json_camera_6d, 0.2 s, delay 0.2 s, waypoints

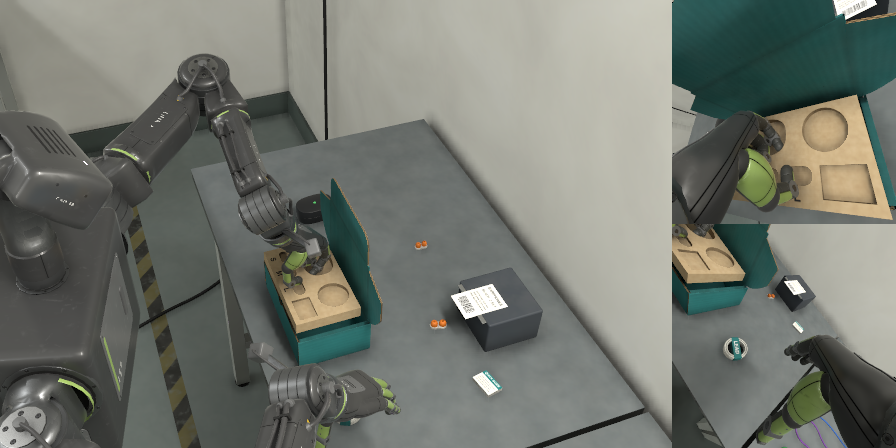R 19 297 1205, 1 73 68, 71 -48 52, 96, tips 15 -12 123, 21 106 124, 4 106 125, -13 107 122, -28 104 102. L -58 104 1476, -11 81 58, -69 36 -63, 11, tips 17 -29 107, 17 -64 108, 6 -45 63, -10 -43 56, -22 -42 51. Base. Camera 1165, 0 -74 -67
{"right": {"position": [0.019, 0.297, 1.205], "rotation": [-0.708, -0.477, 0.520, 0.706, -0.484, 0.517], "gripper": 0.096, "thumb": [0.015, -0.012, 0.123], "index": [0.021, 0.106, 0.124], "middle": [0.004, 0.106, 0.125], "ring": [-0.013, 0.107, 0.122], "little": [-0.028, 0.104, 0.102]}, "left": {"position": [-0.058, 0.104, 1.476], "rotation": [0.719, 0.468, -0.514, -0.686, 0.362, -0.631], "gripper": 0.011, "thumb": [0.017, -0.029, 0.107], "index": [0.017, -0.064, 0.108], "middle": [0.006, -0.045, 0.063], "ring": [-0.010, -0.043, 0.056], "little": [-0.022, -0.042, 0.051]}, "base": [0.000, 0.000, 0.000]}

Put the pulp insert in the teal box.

{"right": {"position": [0.019, 0.296, 1.206], "rotation": [-0.707, -0.478, 0.522, 0.708, -0.485, 0.514], "gripper": 0.096, "thumb": [0.015, -0.012, 0.123], "index": [0.021, 0.106, 0.124], "middle": [0.004, 0.106, 0.125], "ring": [-0.013, 0.107, 0.122], "little": [-0.028, 0.104, 0.102]}, "left": {"position": [-0.054, 0.110, 1.486], "rotation": [0.719, 0.468, -0.513, -0.686, 0.361, -0.631], "gripper": 0.000, "thumb": [0.017, -0.034, 0.105], "index": [0.018, -0.058, 0.105], "middle": [0.006, -0.045, 0.063], "ring": [-0.010, -0.043, 0.056], "little": [-0.022, -0.042, 0.051]}, "base": [0.000, 0.000, 0.000]}
